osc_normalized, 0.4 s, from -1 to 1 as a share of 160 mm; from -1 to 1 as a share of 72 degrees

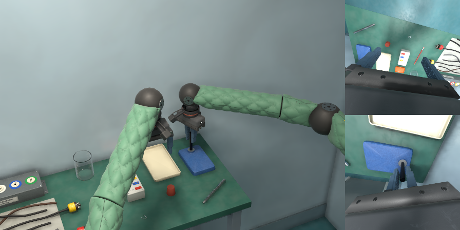R 932 188 84, 0 -1 -100, 92 39 0, 19. L 682 438 275, 0 0 -100, 0 100 0, 110. Camera -558 855 1364, 76 -30 -58, -38 -92 -2

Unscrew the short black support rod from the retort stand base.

[-0.007, -0.009, 0.013, 0.000, 0.000, 0.000, 0.66, 0.000, 0.000, 0.000, 0.000, 0.000, 0.000, -1.00]
